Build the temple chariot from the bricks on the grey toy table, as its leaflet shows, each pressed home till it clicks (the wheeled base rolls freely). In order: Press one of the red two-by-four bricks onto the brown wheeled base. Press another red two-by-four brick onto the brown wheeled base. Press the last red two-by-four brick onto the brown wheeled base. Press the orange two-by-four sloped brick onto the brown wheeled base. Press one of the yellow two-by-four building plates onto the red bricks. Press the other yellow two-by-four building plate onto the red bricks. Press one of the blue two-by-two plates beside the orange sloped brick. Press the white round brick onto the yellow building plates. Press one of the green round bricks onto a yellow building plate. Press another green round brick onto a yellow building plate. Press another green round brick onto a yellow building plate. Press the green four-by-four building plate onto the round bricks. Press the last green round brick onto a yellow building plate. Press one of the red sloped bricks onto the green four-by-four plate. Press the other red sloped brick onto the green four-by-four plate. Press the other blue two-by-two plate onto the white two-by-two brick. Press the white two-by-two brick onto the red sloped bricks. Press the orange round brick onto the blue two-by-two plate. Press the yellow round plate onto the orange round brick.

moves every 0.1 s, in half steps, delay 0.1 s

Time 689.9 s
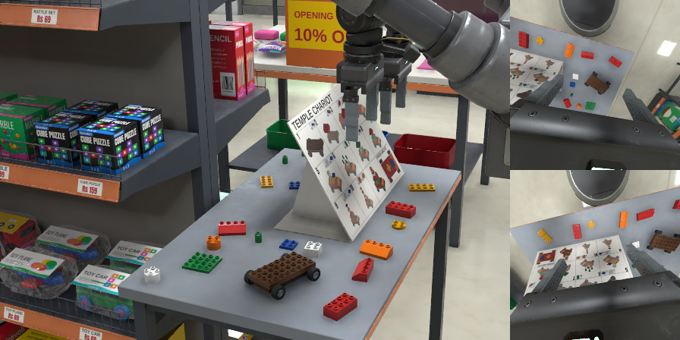C522 R570628639500600500458500409110e587541695 L545615580500600500458500409110e520528525

hold
R500496500 L500496500
R500486500e500486500 L500486500e500486500
R500470500e500470500 L500470500e500470500
R502456499e500456500 L502456499e500456500
R502446499e502450499 L502446499e504450498
R502442499e504446500 L500442500e505448496
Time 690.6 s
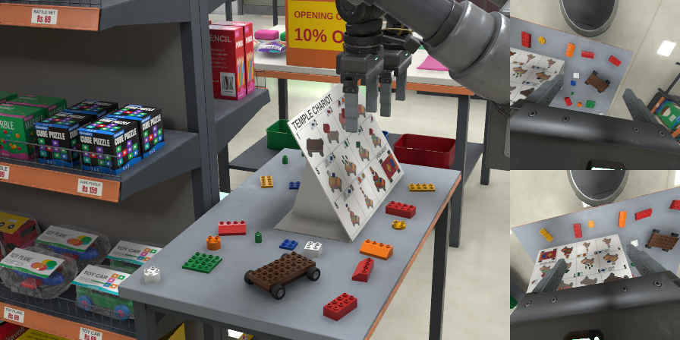C522 R570622639500600500458500409110e587536695 L545609580500600500458500409110e521522525

R500448500e503452501 L500450500e502452499
R500456500e500454500 L500456500e500456500
R500460500e497458499 L500458500e498458501
R500458500e499456498 L500458500e498458501
R500454500e500456500 L500456500e500456500
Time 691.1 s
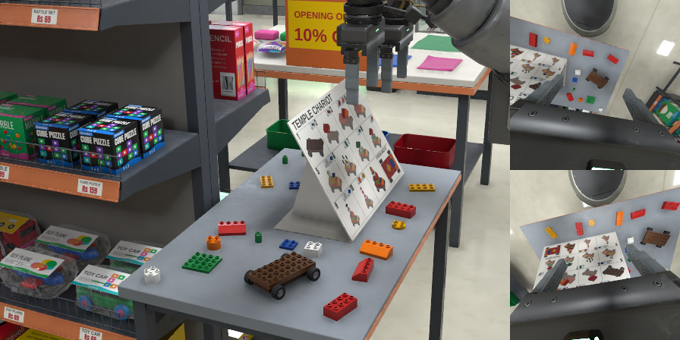C522 R570610639500600500458500409110e588524695 L545597580500600500458500409110e521510524

R500456500e500456500 L502456499e500456500
R500456500e500456500 L502454499e500454500
R500456500e500456500 L500456500e500456500
R500462500e497460499 L500462500e499460503
R500472500e494468501 L500472500e494466505
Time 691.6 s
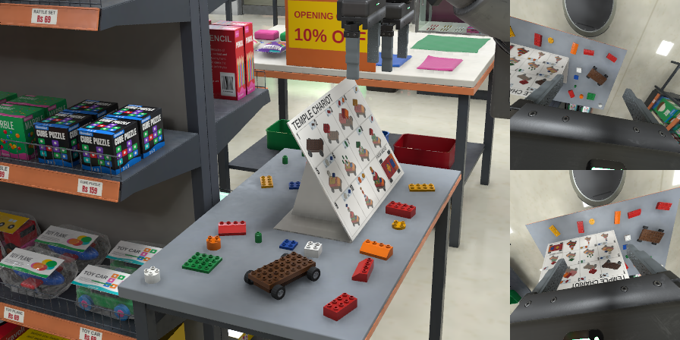C522 R570599639500600500458500409110e588513695 L545585580500600500458500409110e521499524

hold
hold
hold
hold
hold
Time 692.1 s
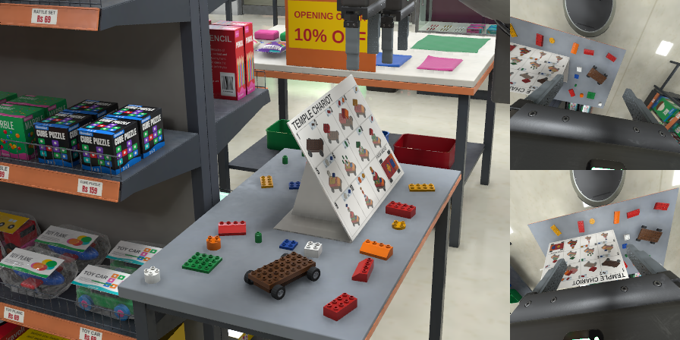C522 R570595639500600500458500409110e587509695 L545582580500600500458500409110e520495525

hold
B500500503
B500500512
B500500526
B500500539
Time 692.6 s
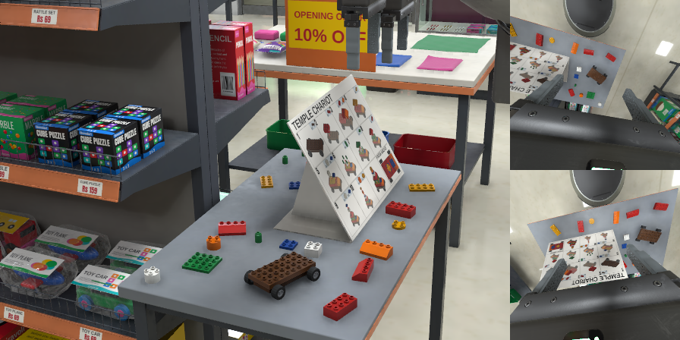C522 R570595638500600500459500409110e585509695 L545582579500600500459500409110e521495524

R498498495 B500500551
L500500494 B500500560
B500500568
R501500497 B500500574
B500500580
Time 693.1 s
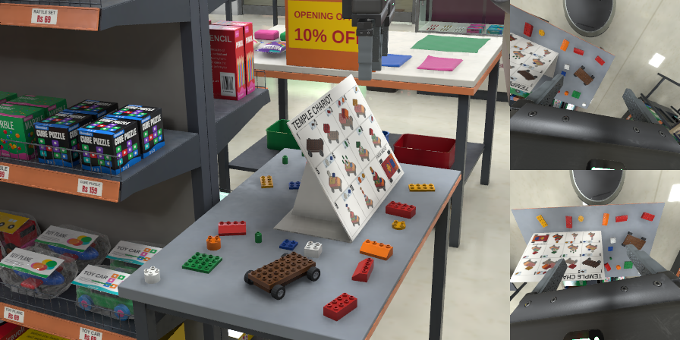C522 R559595623500600500477500403110e564509682 L546582560500600500476500403110e532495502

B500500580
B500500580
B500500578
B500500573
B500500566
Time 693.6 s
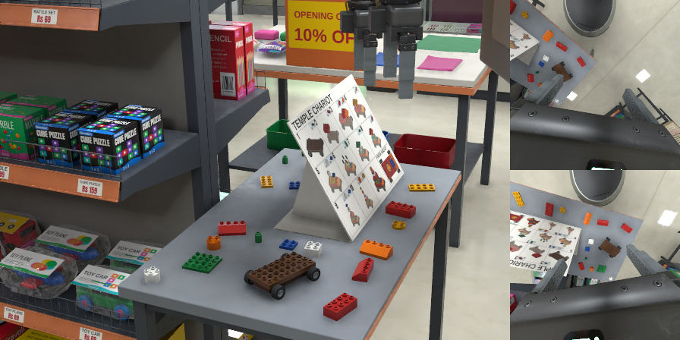C522 R548595597500600500505500400110e537509655 L554582534500600500505500400110e557495474

B500500556
B500500546
B500500534
R499500504 B500500523
hold
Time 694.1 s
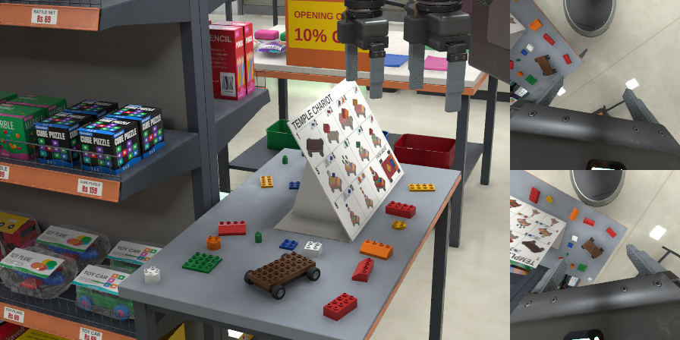C522 R546595579500600500524500403110e523509633 L563582517500600500524500403110e578495459

R499500504 L497500503 B505500493
B513500475
R497500505 L495500505 B522499458
B530499444
L489502504 B536498434
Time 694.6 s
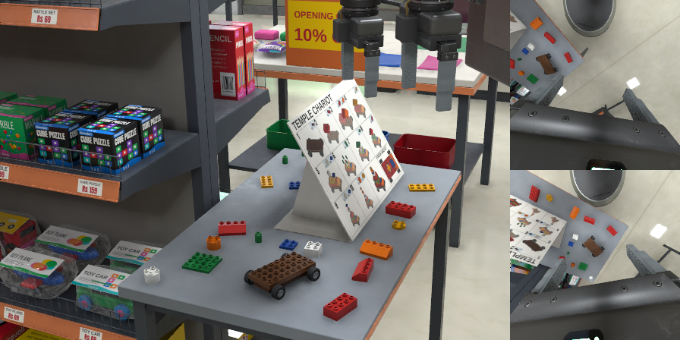C522 R543595582500600500520500402110e521509638 L557582520499600500520500402110e568495461

B539497428
B539497428
R504500504 B536498435
B531498443
B524499455
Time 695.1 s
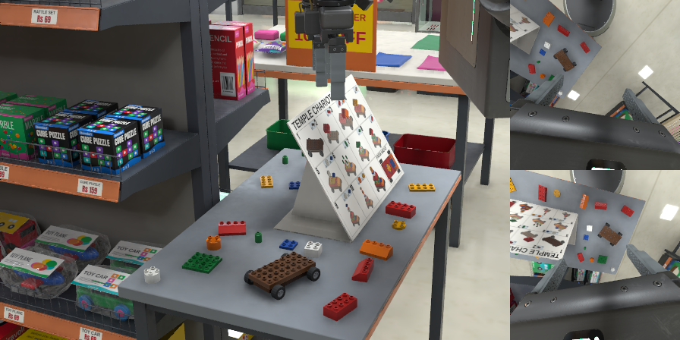C522 R527595604500600500496500400110e521509663 L526582540500600500496500400110e524495480

B516499471
R503498495 L505498495
R503496493
R505496493 L507498493
hold
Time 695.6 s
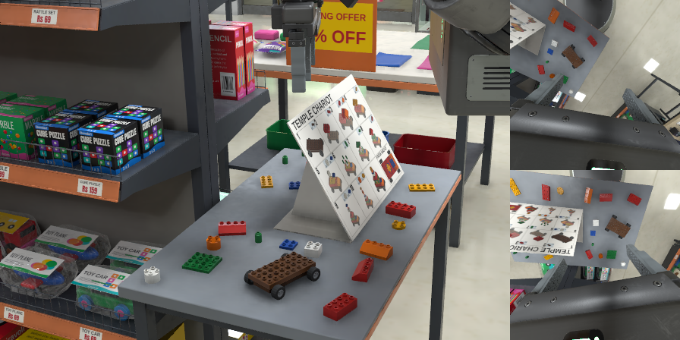C522 R523595613500600500486500401110e523509672 L517582550500600500486500401110e509495490

hold
hold
R501516506500526500500e503488495 L501526504500482500474
R507530505500552500460e501494492 L509550503500462500500
R511534504500566500460 L514570502500448500500
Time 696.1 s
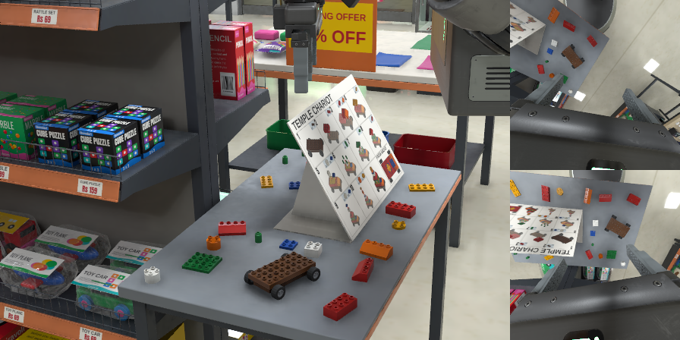C522 R524596613500600500481500402110e523508671 L517583549500600500490500400110e509496490

R509532503500568500460 L515576504500440500500
R507532507500566500460 L513584508500436500500
R507534507500566500472 L513594508500436500500
R507534507500566500500 L515598508500436500500e463572546
R509538507500568500500 L517598505500436500500e467576546
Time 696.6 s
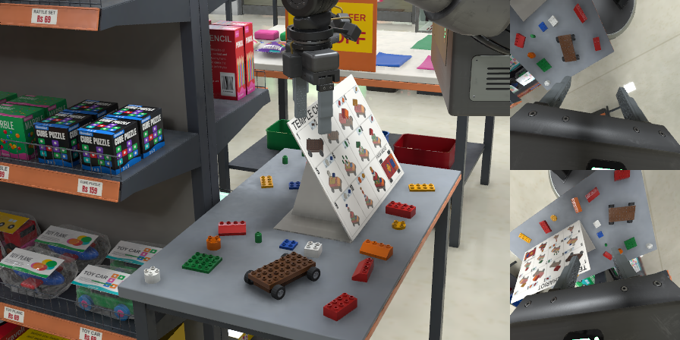C522 R526605614500600500430500428052e521513671 L521604550500600500540500409084e499509499

R513542508500568500500 L517598505500436500500e471580547
R513544508500566500500 L517598505500436500500
R514544510500566500500e489530498 L515598508500436502500
R512546510500566500500e489532498 L515598508500436502500
R514546512500568500500e490534500 L517598507500436500500
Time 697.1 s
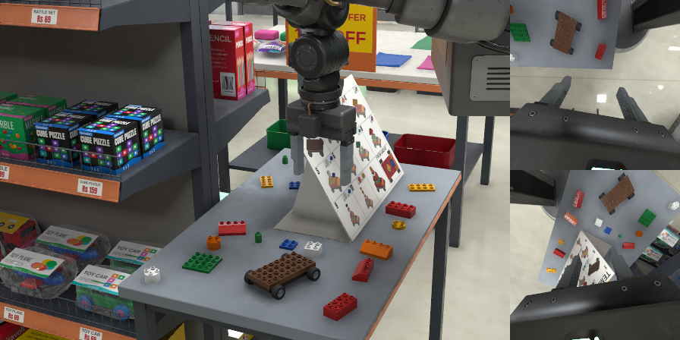C522 R529615616501600500402501479052e518521670 L525629552500600499583499444084e492531510

R516546510500568500500 L517598505500436500500
R516544510500566502500 L517598505500436502500
R516544512500566502500 L515598506500436502500
R516542514500566500500 L515600506500436500500
R517542516500566500500 L515596506502438500500
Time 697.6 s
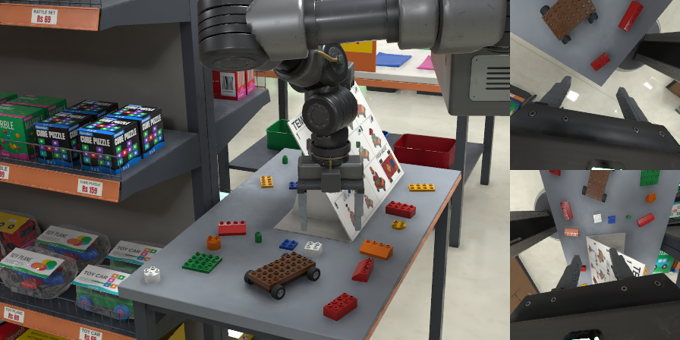C522 R532627619500600500407500536052e515531670 L529654554500600499600500497084e491556516

R517542516500566500500 L515592506500438502500
R519542515500568500500e497536505 L513588504500436502500e520582499
R521540517500568500500e499532504 L511576504500438502500e520568497
R521540519500568500500 L509566503500440502500e519560491
R523540519500566500500 L507554503500450500500e517548489
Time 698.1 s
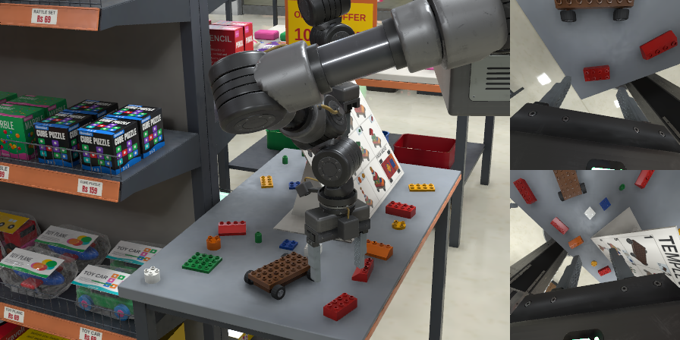C522 R537637623500600500442500582052e514540672 L532677555500600499587500550084e495578516

R524538521500566500500 L504542501500462500500
R524536521500566500500 L500524500500480500500
R524536521500566500500
R526536520500566500500
R526536522500568500500
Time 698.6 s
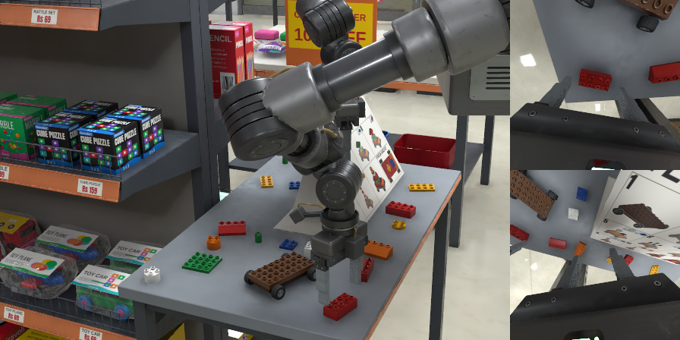C522 R542646627500600500491500600052e515550675 L533686555501600499569500572084e498586514

R528536524502568500500
R531540527502564500500e511540518
R547552539500550500500e526558538
R563566553500532500500e558596572
R577572565500516500500e586608592
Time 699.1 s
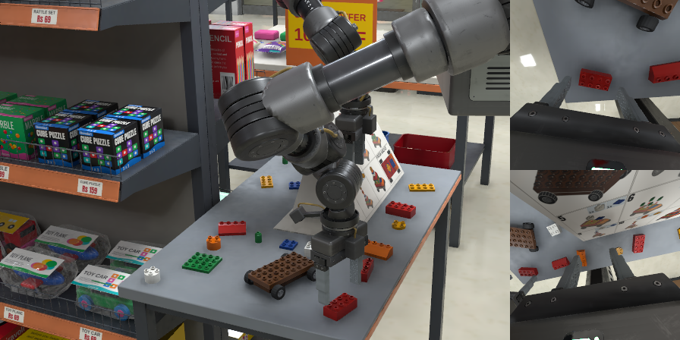C522 R550657635501600500549500587052e519562681 L533686555501600499569500572084e498586514

R584572570e617606609
R588566571e646588618
R589562565e665566618
R576558555e660540600
R555554542e637520573
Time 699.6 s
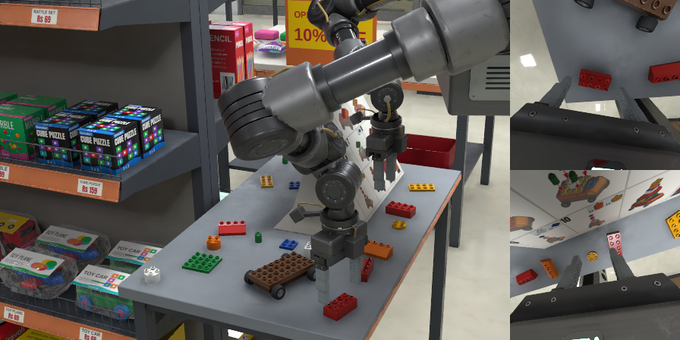C522 R571675651501600500556500583052e549586708 L533686556501600499570500572084e498586514

R533546529e601510547
R517538516
R505524503
hold
hold
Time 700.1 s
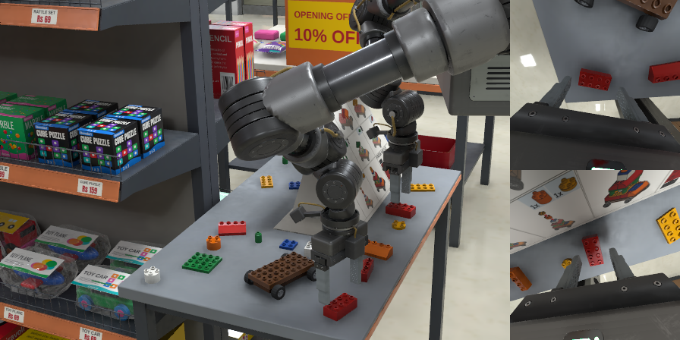C522 R580686658501600500555499583052e571589718 L533686555501600499570500572084e498586514

R500498498
hold
hold
R501518496 L502518500500498500500
R501534492 L502536500
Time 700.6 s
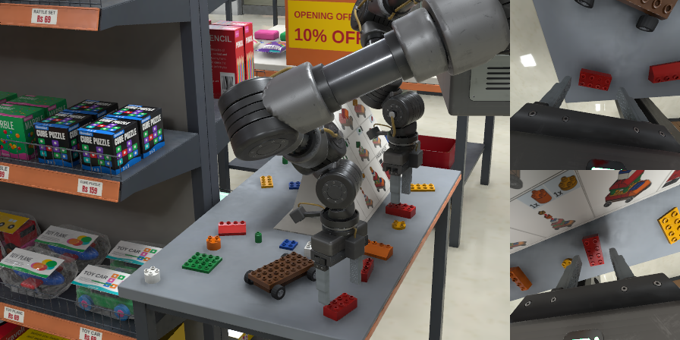C522 R580686658500600500555500583052e572589719 L533686555501600499570500572084e498586514

R501540494 L502542498500498500500
R500532498500498500460 L500534498502498502460
R500522500500498500460 L502522498500500500460
R502512500500500500460 L502512500500500500460
R502502498500502500461 L500504502500500500460
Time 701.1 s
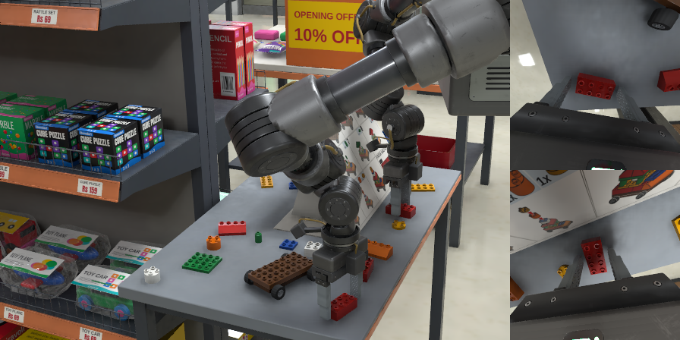C522 R580694657501600500555500584039e573594717 L533694555501600500568500573077e501592513

R500500500 L500502500500500500460
L500502500500500500490
L500502500500500500490
L500502500500500500490
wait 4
R500472500500498500500 L500476500
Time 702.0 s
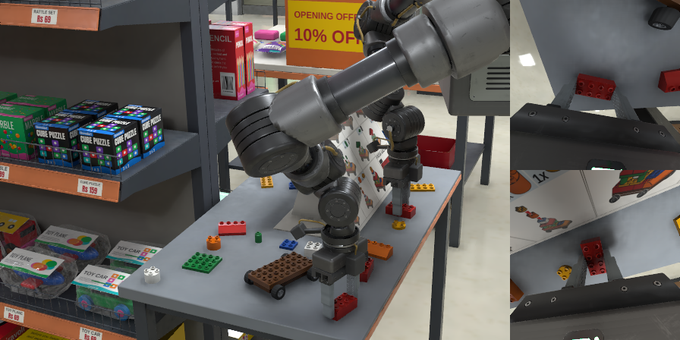C522 R580694657501600500555500583030e573594717 L533694555501600499569500573062e501592513

R497444496500496500500 L500448498
R482424477498488500500e430476481 L492422487500502500500
R462424453500476500500 L487414472500506500500
R441432435502466500500 L478412453500506500500e471422460
R427446425502462500500 L474418441500506500500e475420447
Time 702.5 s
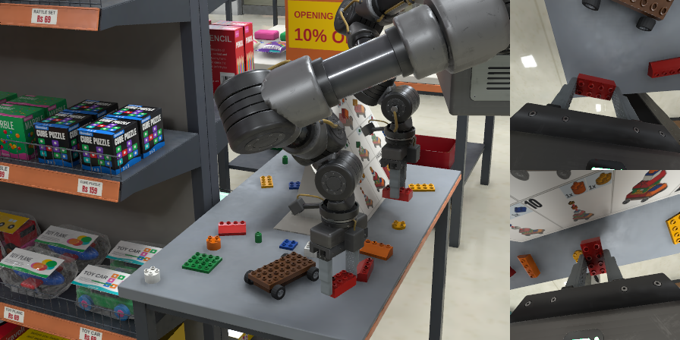C522 R575679651500600498546502589030e561590713 L532678552500600500570500571062e497582511

R422458415502460500500 L476426441500508500500e481424442
R425466411502458500500 L482438450500508498500
R427474408502460500500e392458367 L488452463498506498500
R427480408502460500500e412450380 L490464475498504500500
R424488407500460500500e435452395 L494480487
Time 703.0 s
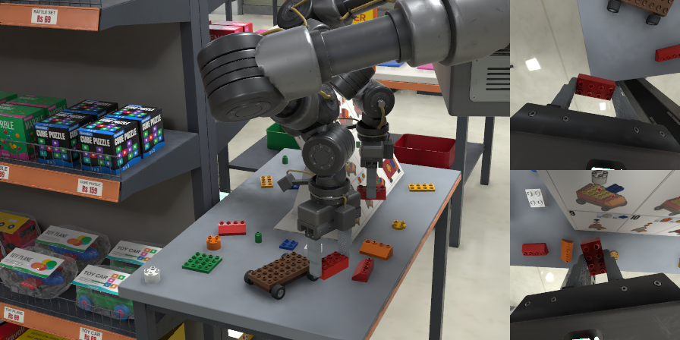C522 R556670629500600500513500599030e526584681 L527663540500600500574500567062e493566498

R424494405498460500500e458468414
R424498405498460500500
R425502409498460500500
R417506412498460500500
R412510417500460502500
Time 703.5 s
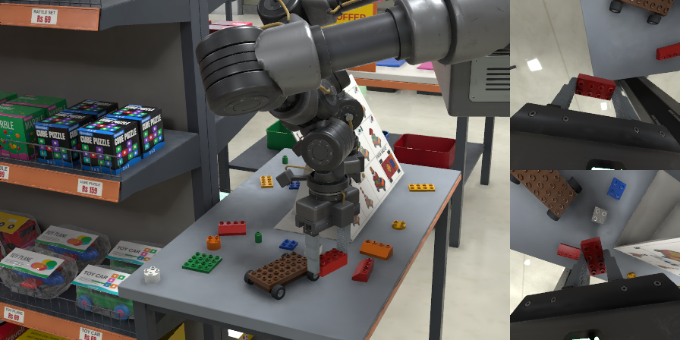C522 R537669606501600500477501597030e514576658 L526661539500600499575500567062e492563496

R405514426500462502500
R402516435498460500500
R398520443498460500500
R397524450498462502500
R406530456498468502500
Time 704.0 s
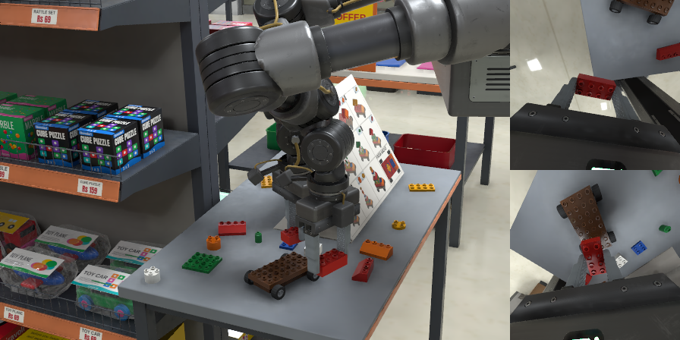C522 R513674589501600500446501584030e511574643 L526661539500600499575500567062e492563497

R424534466498474502500
R448538478500484502500
R472536488
R489524496
hold
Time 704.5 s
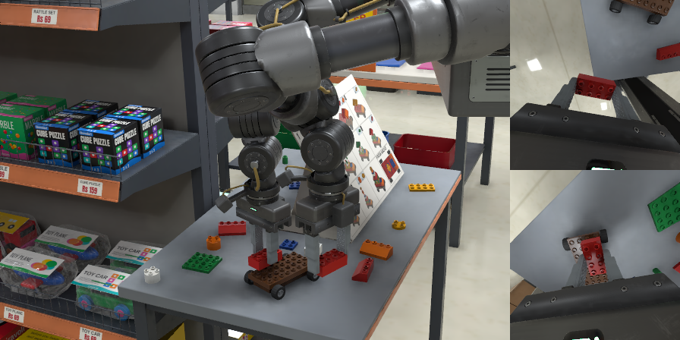C522 R498682582501600500433500574030e513577630 L526661538500600500575500567062e492563497

hold
hold
hold
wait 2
R500504500500502500500
R502508498
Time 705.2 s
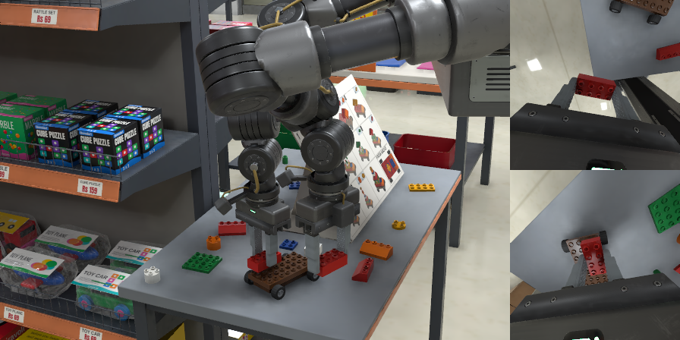C522 R498683582500600500433500575030e513578629 L526661539500600499575500567062e492563496

R501510496
R502510498
R500508500
R500510502
R500516502
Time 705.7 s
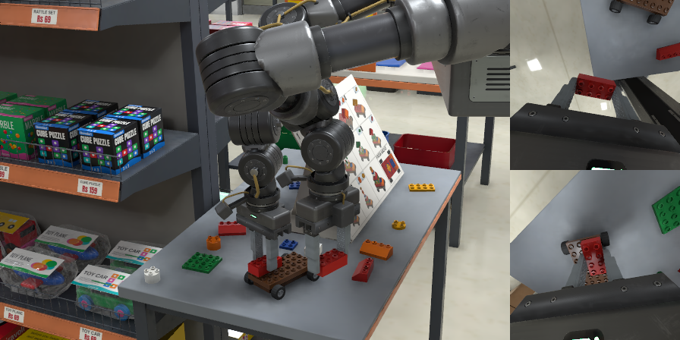C522 R498685581500600500434500575030e514580628 L526661539500600500575500567062e492563496

R500524500
R502526502
hold
hold
R502518502
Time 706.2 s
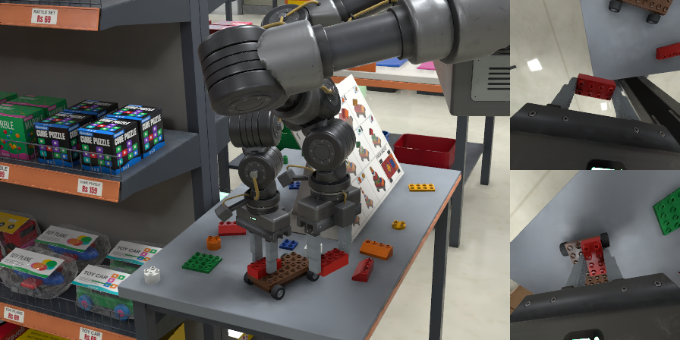C522 R498686581500600500434500575030e514581628 L526661539500600499575500567062e492563496

R502510502
R502504502
R502502502
R502500502500500498512
hold
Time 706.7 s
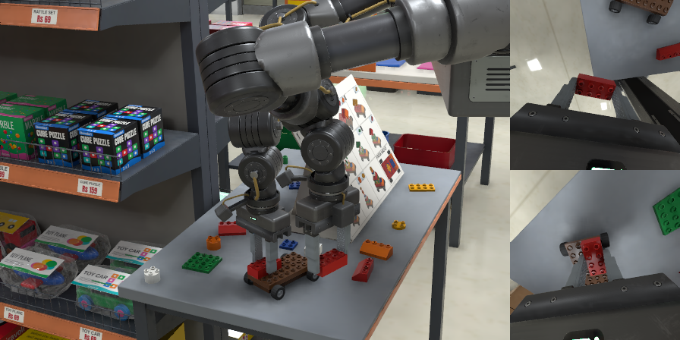C522 R498686581500600500434500575030e514580628 L526661539500600499575500567062e492563496

hold
hold
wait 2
R500472502
R499448508500502500540 L498502502
R494444539500506500540 L489506520
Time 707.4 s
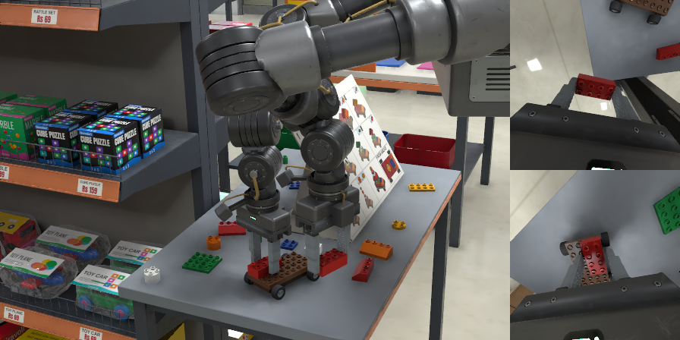C522 R499685581501600500434501575042e514580629 L526661539500600499575500567062e492563496

R492460574500510500540 L478514542
R486476605500514500532 L464520565
R486488616500516500500 L456524578
R486496618500518500500 L449526585500502500500
R486500616500520498500 L447528585
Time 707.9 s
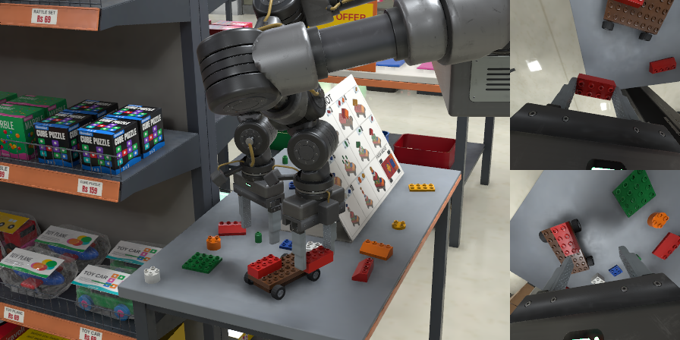C522 R496675600500600500441500581084e511572648 L519665550501600499575500567062e492565505

R488500613500520498500 L449530585
R488502615500518500500 L452532583
R490504617500518500500 L459534571
R495506618500518500500 L468536554e512520549
R500504617500518500500 L481538531e511522533
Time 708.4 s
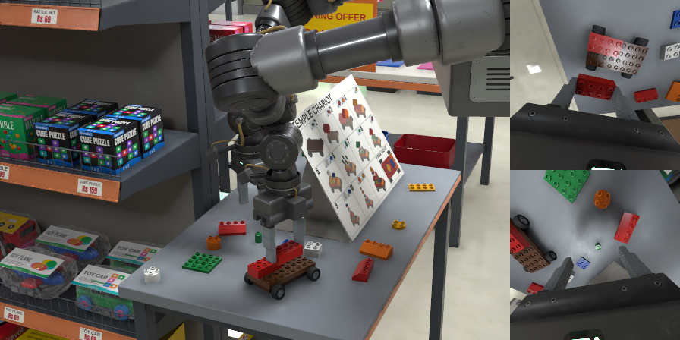C522 R493675628500600499455501589084e517570672 L507673570501600499575500566062e494570521

R506504612500518500500 L490534516502500502500e509520517
R512504614502520500500 L499522504
R518504613502520500500
R526504611500518500500
R532504610500518500500 L500500500
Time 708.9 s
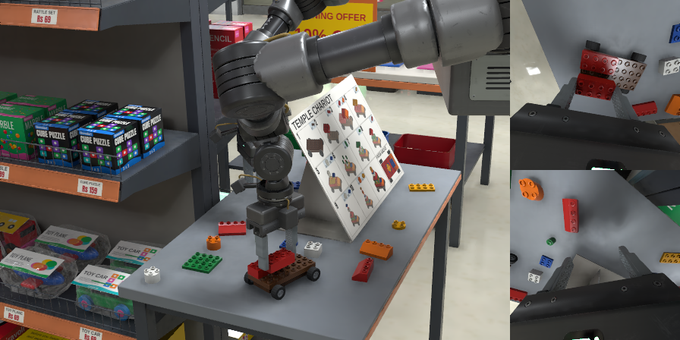C522 R494677658500600500471500596084e527568692 L504679575500600500575500566062e495574526

R536504612500518500500e555488568
R541504607500518500500e556488562
R547504604500518500500e562490561
R553504601500518500500e566492558
R557504600500520500500
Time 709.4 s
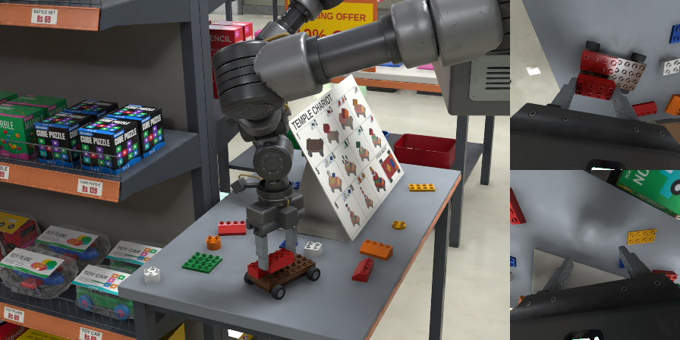C522 R504678685501600499486501599084e542566709 L504679575500600500575500566062e495574526

R560504598500520500500
R562506597502518500500
R564508597502518500500
R562510595500518500500
R560512594500518500500
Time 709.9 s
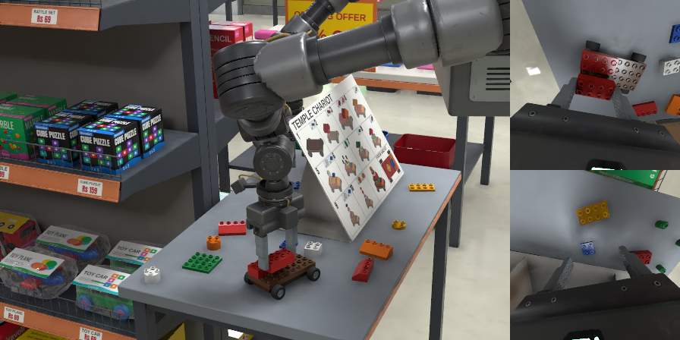C522 R519679710501600500502500600084e559565722 L504679575500600500575500566062e495574526

R554516585500516500500
R543518568500514500500
R534524547500512500500
R519524529502508502500
R510518515502504500500
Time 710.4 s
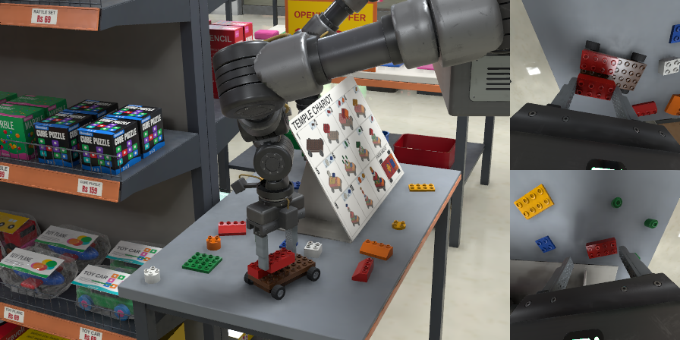C522 R531684729500600499516501599084e570566726 L504679575500600500575500566062e495574526

R503506506
hold
hold
hold
hold
L498506500
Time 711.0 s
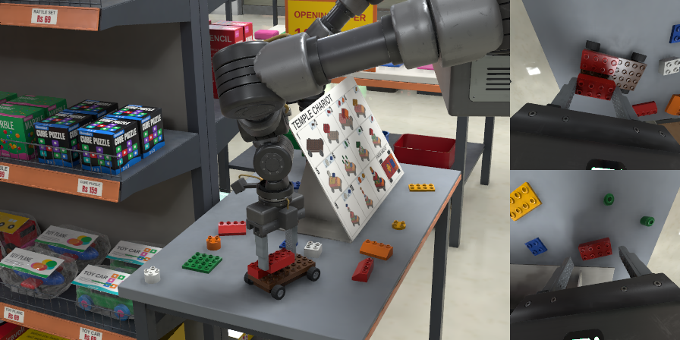C522 R532686731501600500518500598084e570568726 L504679575500600500575500566062e495574526

L498512500
L498522500500498500500
L498526500
L498522502
L496510503
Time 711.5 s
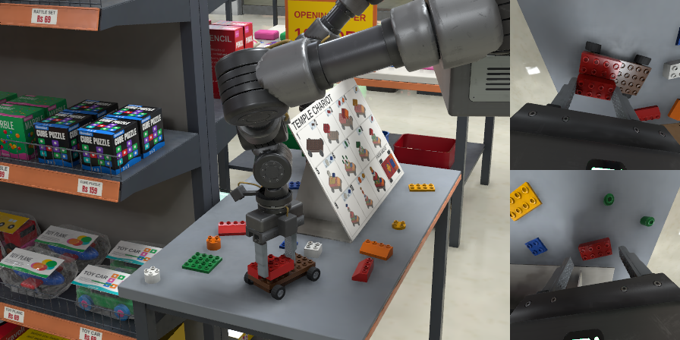C522 R532686731501600500518500598084e570568726 L504684575500600500575500567062e496577526

L498504502
L498504502
hold
L500506500
L500516500
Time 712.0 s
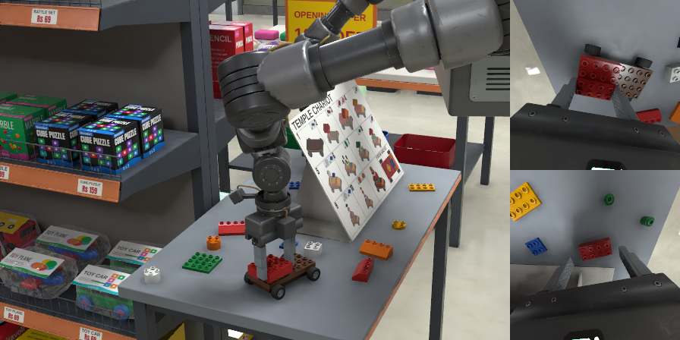C522 R532686731501600500518500598084e570568726 L503685576500600500575500567062e497578527

L500524500
L500526498
hold
hold
R496520501500498500500 L498512498
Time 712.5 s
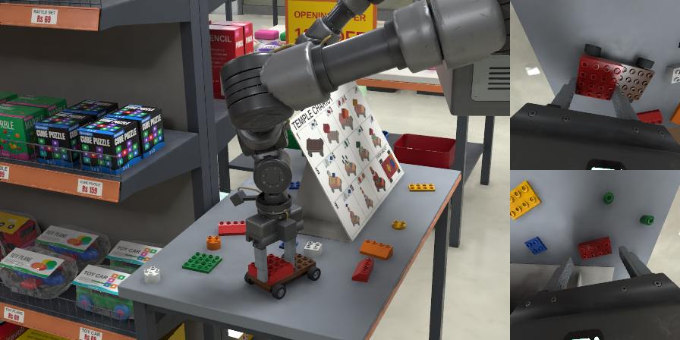C522 R533686731500600500518500598084e570568726 L504686576500600500575500567062e497580528

R496536503500496500500 L498504498
R496542503 L500502498
R496532501500498500460 L500502498500500500512
R500520500500500502460
R502510500500500502460 L500500498
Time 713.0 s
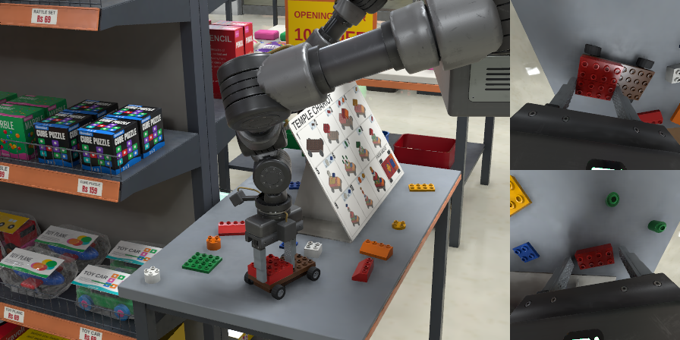C522 R532694731500600500516500599084e568573724 L503686576500600500575500567072e497579527

R502504500500500500460
R500502500500500500460
R500500500500500500490
R500500500500500500490
R500500500500500500490
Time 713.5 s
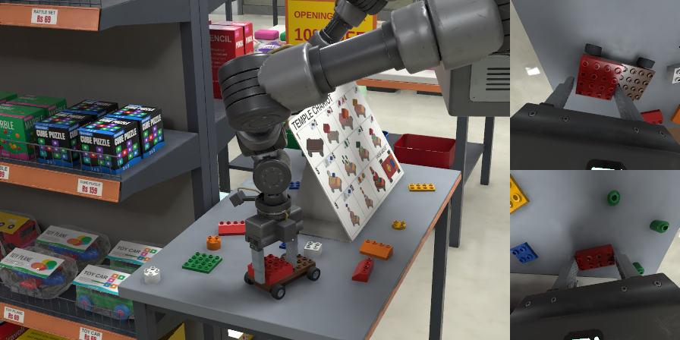C522 R532694731500600500516500599062e568574723 L503686576500600500575500567074e497579527

hold
L500500500
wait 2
R500472500 L500474500
R497444494 L494446499
R481430471 L469428497
R466438439 L442434491
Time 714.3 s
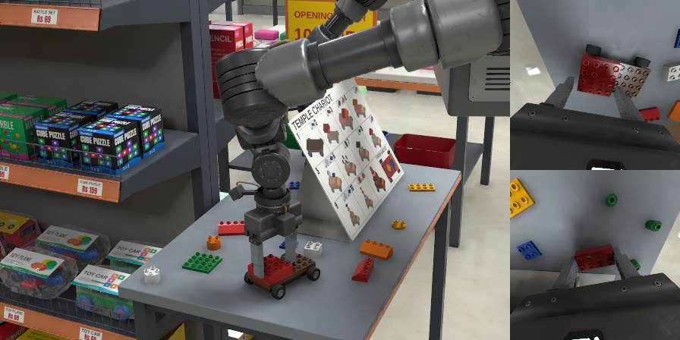C522 R532689731500600500516500599062e570570725 L503681576500600500575500567074e496576526

R448452413 L411446490
R438468403 L392464485
R435482397500500498500 L386474486
R437488397 L386474486
R443492394 L389472487
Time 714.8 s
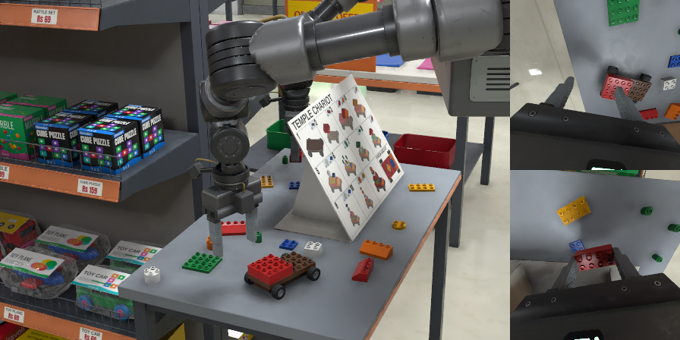C522 R520678711500600500516500599062e562565723 L481669573500600500575500567074e493565523

R448492391 L388472485
R452492390 L403478487
R454494388e431508446 L417482489
R457494385e430508440 L436486494
R461494385e433508438 L453488495
